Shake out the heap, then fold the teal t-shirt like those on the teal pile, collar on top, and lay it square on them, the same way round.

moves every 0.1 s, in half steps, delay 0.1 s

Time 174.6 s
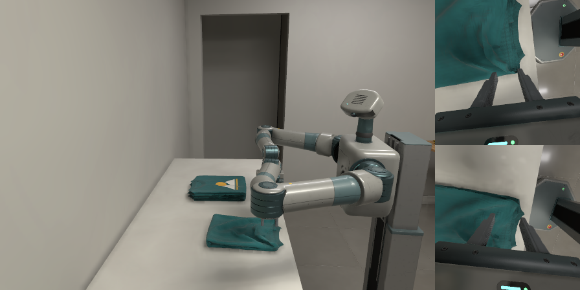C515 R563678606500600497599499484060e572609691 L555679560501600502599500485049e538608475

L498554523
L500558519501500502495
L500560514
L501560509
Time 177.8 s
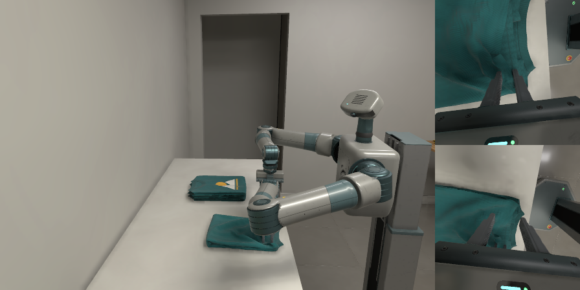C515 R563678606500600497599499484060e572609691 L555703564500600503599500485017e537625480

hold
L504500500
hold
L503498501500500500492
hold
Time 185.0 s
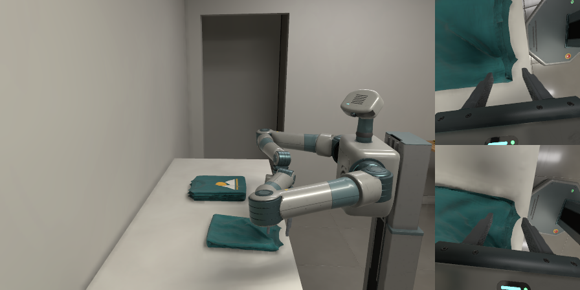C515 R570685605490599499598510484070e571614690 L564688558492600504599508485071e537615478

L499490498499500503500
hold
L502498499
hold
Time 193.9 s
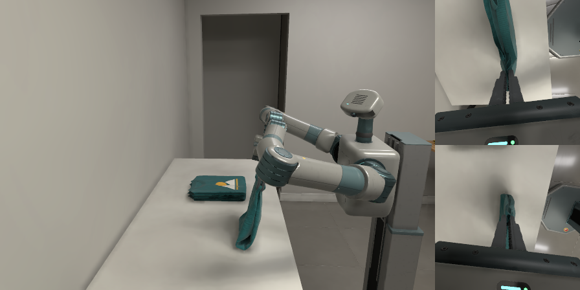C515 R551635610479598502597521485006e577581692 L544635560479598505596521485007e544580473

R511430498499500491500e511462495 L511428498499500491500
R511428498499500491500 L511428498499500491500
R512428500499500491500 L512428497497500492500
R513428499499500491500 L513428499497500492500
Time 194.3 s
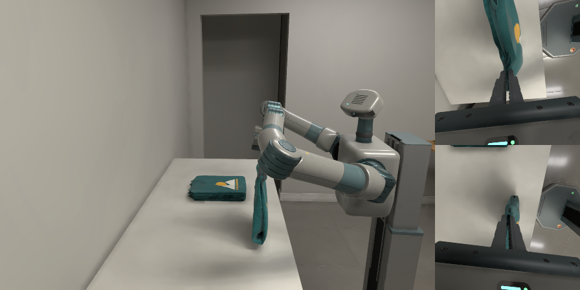C515 R553624609484599501598516485006e579574690 L545624559484599505597516485007e546574474

R516430499499500491500e516454492 L515428497496500491500e513462509
R517432496499500491500e525442491 L516430499499500491500e519454504
R515440497e523448492 L515442497499500491500e522452500
R515452497500500496500e515466493 L513454499e521458499
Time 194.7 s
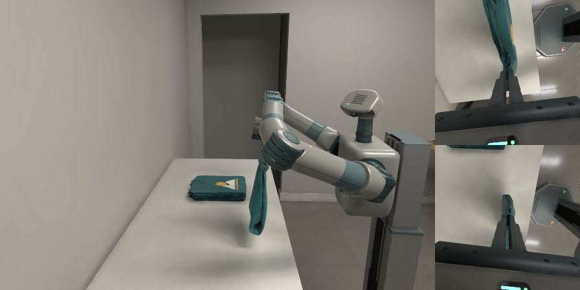C515 R555613609489599500598511485006e581567689 L547613559490599503598511484007e548567475

Re507486496 L509472499e514474500
R504486500
R503496501499500498500
hold
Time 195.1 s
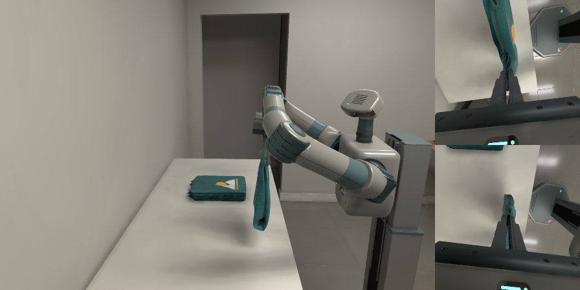C515 R556608609491600500598509484006e584562688 L548608559491600503598509484007e551562475

hold
hold
hold
R502498499
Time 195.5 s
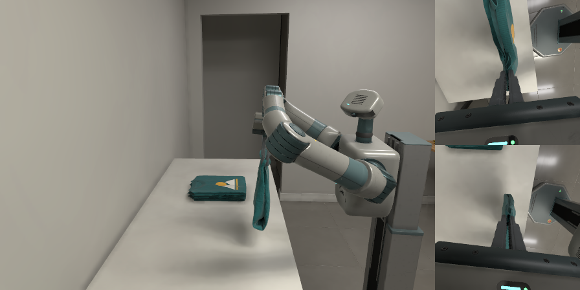C515 R556608609491600499598509484006e584563688 L548608559491600503598509484007e551562475

hold
hold
hold
hold
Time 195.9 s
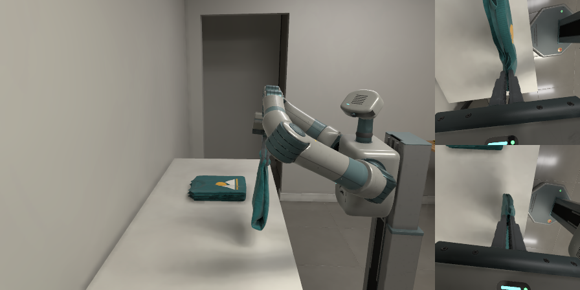C515 R556608609491600499598509484006e584563688 L548608559491600503598509484007e551562475

hold
hold
hold
hold
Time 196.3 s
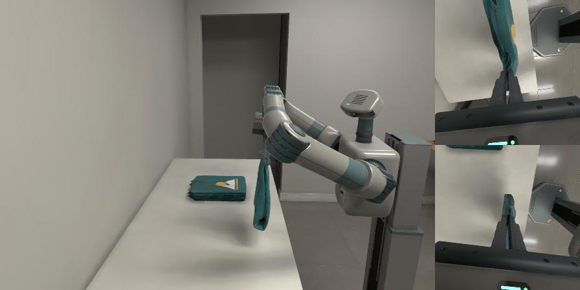C515 R556608609491600499598509484006e584563688 L548608559491600503598509484007e551562475

hold
hold
hold
hold
hold
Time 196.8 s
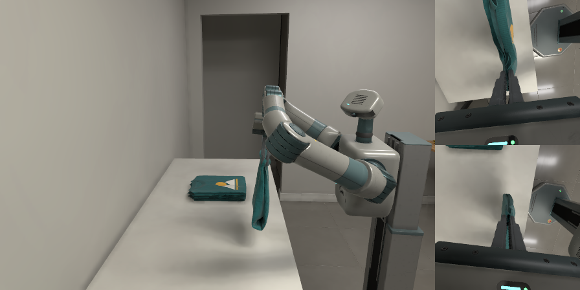C515 R556608609491600499598509484006e584563688 L548608559491600503598509484007e551562475

hold
hold
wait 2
B501497500
B503491501
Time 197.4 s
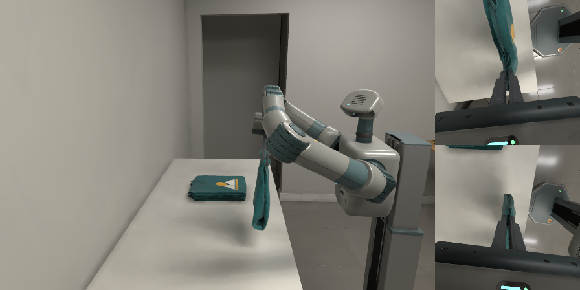C515 R556608609491600499598509484006e584563688 L548608559491600503598509484007e551562475

L503498501 B505483502
B507475502
B510467503
B512460503
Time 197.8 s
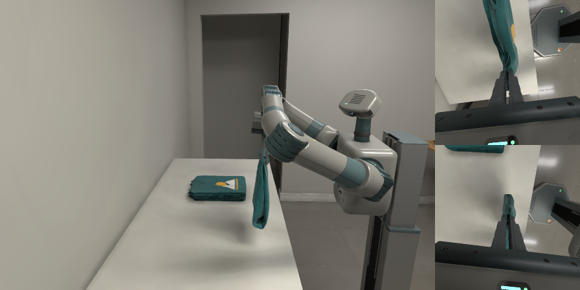C515 R555608614491600500598509485006e582563694 L547608564491600504598509485007e551562481

B514454504
B516448504
B518443506
B519439506
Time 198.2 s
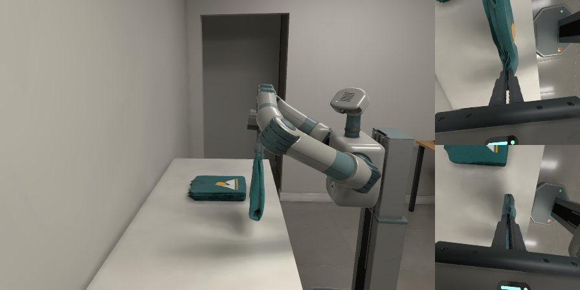C515 R552608632491600499599509486006e578563712 L544608582491600503599509486007e549562498

B520435506
B521431506
B522429506
B522428506
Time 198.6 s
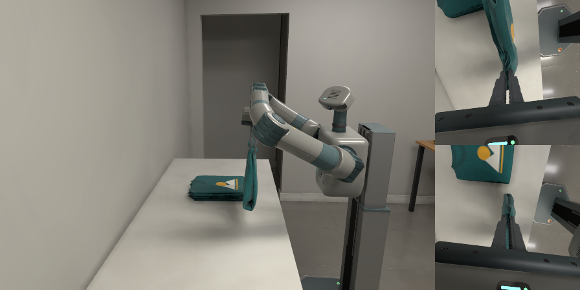C515 R546608661491600499599509488006e570563745 L540608611491600503599509488007e545562531

B522428506
B522428507
B522430507
B521432506
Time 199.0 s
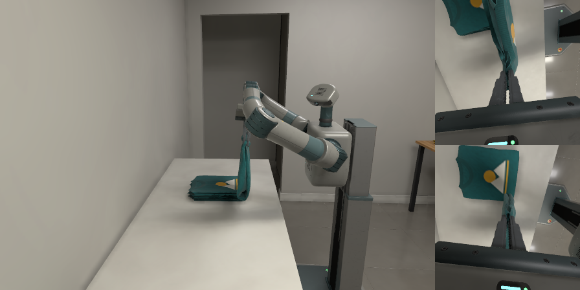C515 R540608687491600499599509489006e564563767 L535608636491600503599509489007e542562552

B520435505
B519439505
B518444505
B516449505
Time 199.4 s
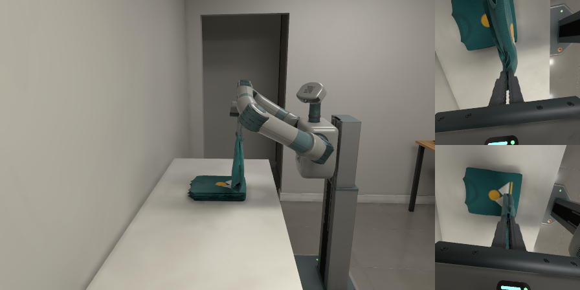C515 R534608713491600499599509491006e557563793 L530608662491600502599509491007e538562578

B514455504
B511462504
B509469503
B507476502
